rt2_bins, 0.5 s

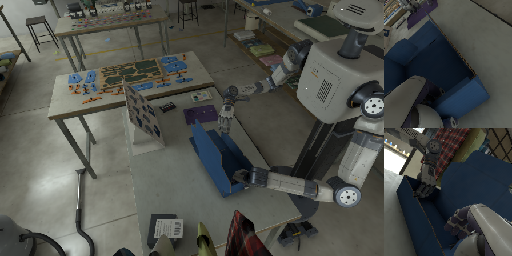R 440 -188 879, 20 42 -88, 51 73 46, 52, tips 15 13 124, 21 80 125, 4 81 125, -13 80 122, -27 83 109. L 492 126 802, 0 10 -99, -11 99 10, 3, tips 17 -38 124, 22 -55 124, 6 -56 124, -12 -56 121, -27 -55 109. Base. Camera 876 609 1799, -19 -68 -71, -95 30 -4

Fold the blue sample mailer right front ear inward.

0 172 144 124 128 119 127 116 128 128 128 128 128 128 128 128 128 128 128 128 128 128 128 128 128 128 128 128 128 255 128 128 128 128 128 128 128 128 128 128 128 128 128 128 128 128 128 128
